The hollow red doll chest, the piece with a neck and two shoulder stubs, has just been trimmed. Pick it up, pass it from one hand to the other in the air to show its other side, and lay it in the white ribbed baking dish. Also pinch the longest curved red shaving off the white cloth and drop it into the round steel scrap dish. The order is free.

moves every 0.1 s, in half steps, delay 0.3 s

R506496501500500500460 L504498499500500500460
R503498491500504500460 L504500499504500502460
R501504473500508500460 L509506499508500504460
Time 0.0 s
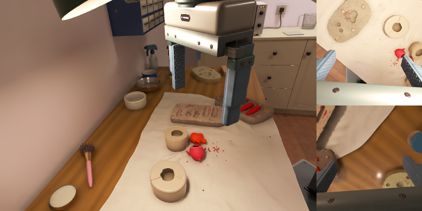C532 R534568471500600500457500590110e592469524 L513536310500600500457500590110e598509327

R501512454500514500500 L512512499514500507500
R499520431501520502500 L516520502521500510500
R497528406501526502469 L520526501528500513500
R494536384501530502500 L523534499534500515460
R493540367500536500500 L526536499538500518460
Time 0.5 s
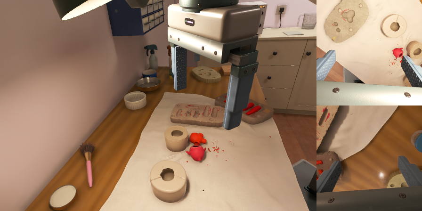C532 R534570467501600500461501592084e597482524 L514537310498600504457495590110e599511326

R493542360500538500500 L526538499542500520473
R494544357500540500500 L527538501542500520500
R494544357500538500500 L528536503542500520500
R494544357500538500500 L529536504542500520500
R494544357500538500500 L528536503543500522500
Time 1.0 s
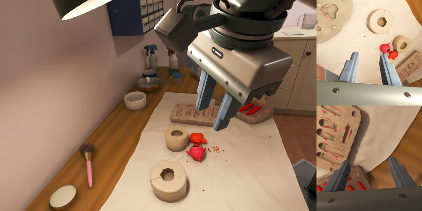C532 R532577444500600500482500598064e605526501 L518544311487595528459470586034e606520321

R494544357501540502500 L530536502542500520500
R494544357501540502500 L529534500543500522500
R494544357501540502500 L529534500542500520500
R495544359500538500500 L529534500542500520500
R493544360500538500500 L531532499542500520500
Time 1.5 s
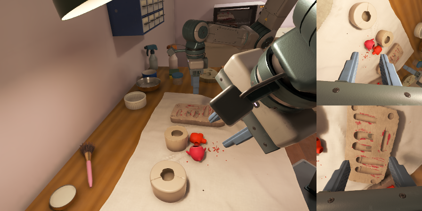C532 R530587417500600500508500600064e607550463 L523552311475581553465442573034e617531314

R494540369500536500500 L528530498539500519500
R494534384501532502500 L525524498536498517500
R497524413501524502500 L518518498526498514500
L512508499
R500504478498506501500
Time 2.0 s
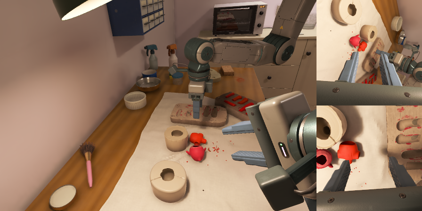C532 R528596390501600500534499594064e609555431 L528559311466560573474420554034e628539307

hold
hold
hold
hold
hold
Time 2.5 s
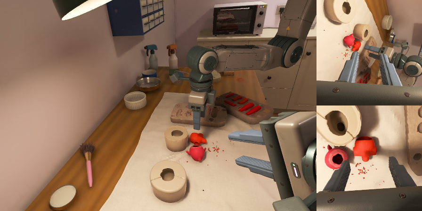C532 R528598381500600500541500591064e609555420 L529561311462551577478414546034e633542305

hold
R504496502 L504494502
hold
hold
R503496501
